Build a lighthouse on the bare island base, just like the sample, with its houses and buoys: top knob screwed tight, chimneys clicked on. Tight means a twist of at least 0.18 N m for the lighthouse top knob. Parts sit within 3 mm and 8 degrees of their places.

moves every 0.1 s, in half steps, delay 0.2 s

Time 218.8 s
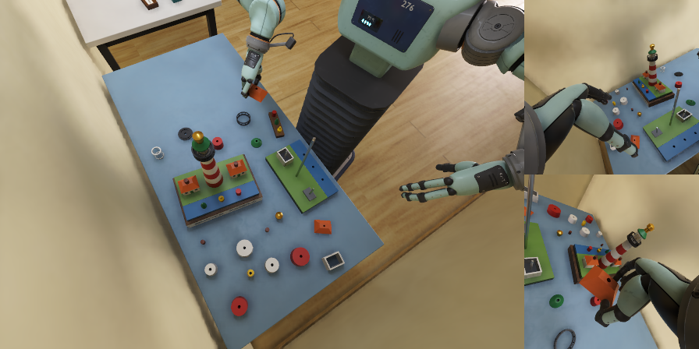C567 R502645377501600500448501415024t513514591i514564591m505537555e479601463 L586605293477590537585500552081t513510603i518411604m503410605e682581317

R555578471500532500500
R556578469500532500500
R555578471499532502500
R550574473499526502500
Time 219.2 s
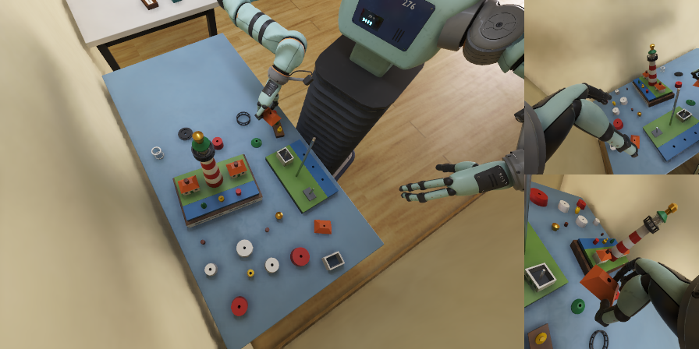C567 R514663370501600500428501430024t513514591i513564591m505537555e484617445 L586605293477590537585500552081t513510603i518411604m503410605e682581317

R538566476500520500500
R526550482
R513532488498504499500
R506516496
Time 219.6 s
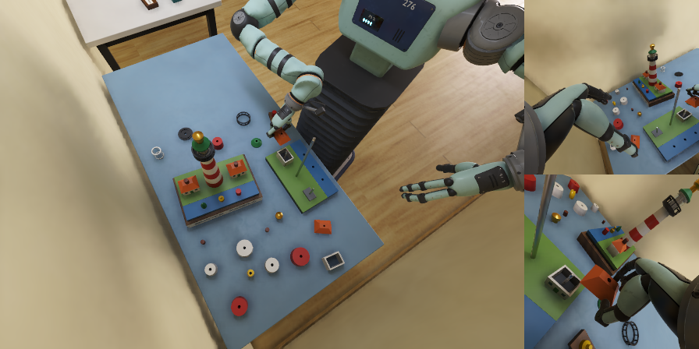C567 R526681363500600500415500447024t513514591i513564591m505537555e497633431 L586605293477590537585500552081t513510603i518411604m503410605e682580317

hold
Rt500502500i500497500
Rm500500501
hold
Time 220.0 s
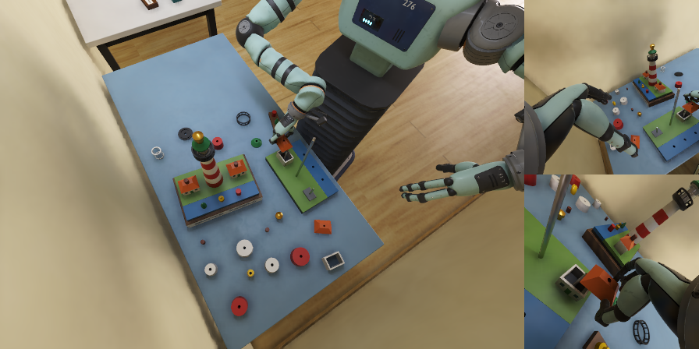C567 R527684361501600499415500447024t513514591i513564591m505537555e498634430 L586605293477590537585500552081t513510603i518411604m503410605e682581317

Rm500500502
hold
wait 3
R497498503
hold
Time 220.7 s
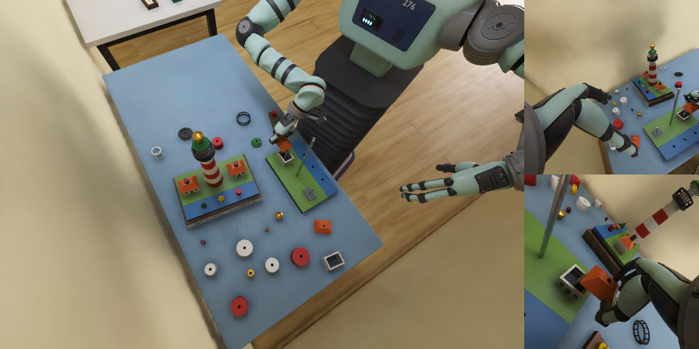C567 R527684361501600499415500447024t513514591i513564592m505537557e498634431 L586605293477590537585500552081t513510603i518411604m503410605e682581317

hold
hold
hold
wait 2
R508498488494500498500
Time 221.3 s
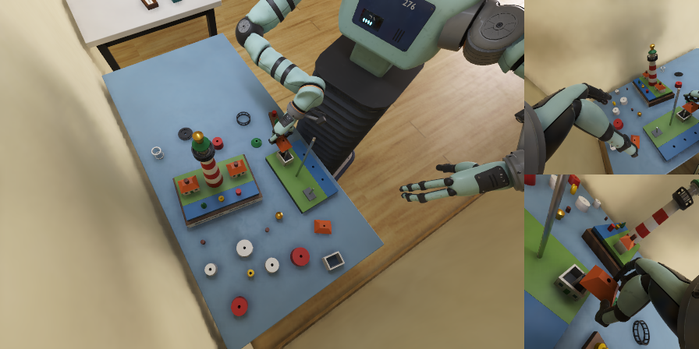C567 R527685361501600499415500447024t513514591i513564592m505537557e498634431 L586605293477590537585500552081t513510603i518411604m503410605e682581317

R516498474491498497500
R516500472491496497500
R514502479491498497500e505498485
R508502490
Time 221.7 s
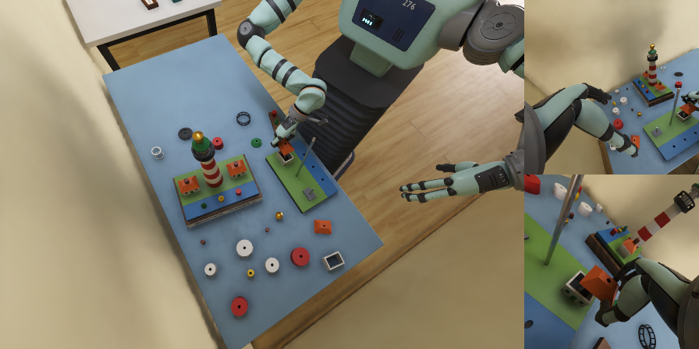C567 R529685357502600495416499446024t513514591i513564592m505537557e499635429 L586605293477590537585500552081t513510603i518411604m503410605e682581317

R503502499
R499506502
R499510502
hold
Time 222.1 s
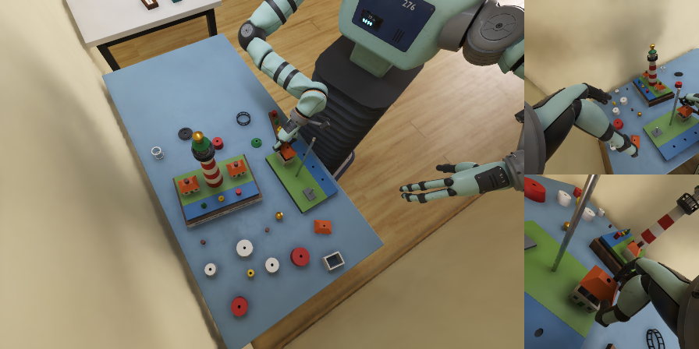C567 R530686355503600492416498446024t513514591i513564592m505537557e500635427 L586605293477590537585500552081t513510603i518411604m503410605e682581317

hold
hold
R501514503
R501530503
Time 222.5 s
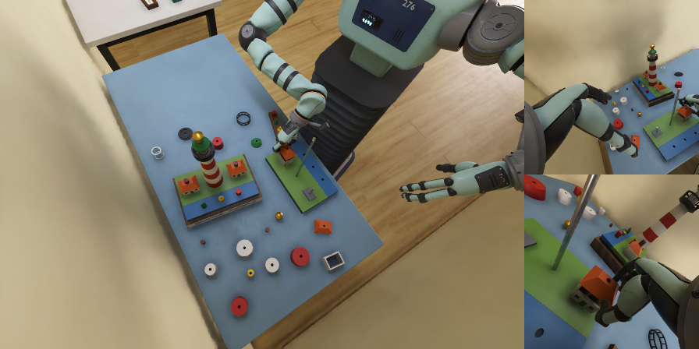C567 R530688355503600492416499446024t513514591i513564592m505537557e500635427 L586605293477590537585500552081t513510603i518411604m503410605e682581317

R499528504
R501518504
R501508503
hold
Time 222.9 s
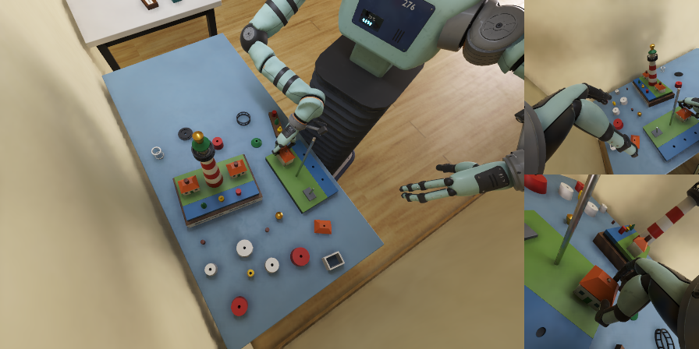C567 R530693355503600492416499446024t513514591i513564592m505537557e501637428 L586605293477590537585500552081t513510603i518411604m503410605e682581317

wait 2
R499500502
R499502502i500498499
Rt500501500i500499500
R499496504t500499500i500501500
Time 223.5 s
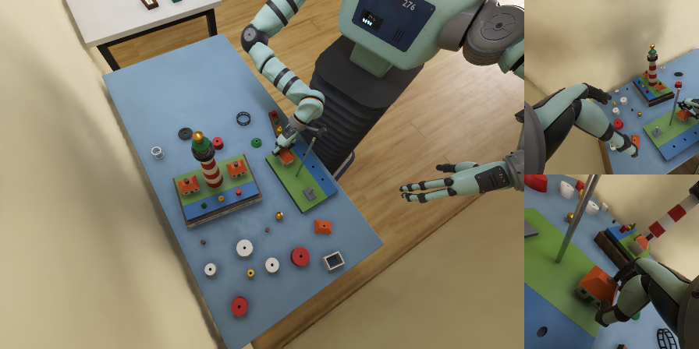C567 R530695355503600492416499446024t513514591i513564592m505537557e502638428 L586605293477590537585500552081t513510603i518411604m503410605e682581317

R499494504
Rt499498500i500502500
Rt500497500i500503500
Rt499495501i499507501m500500501
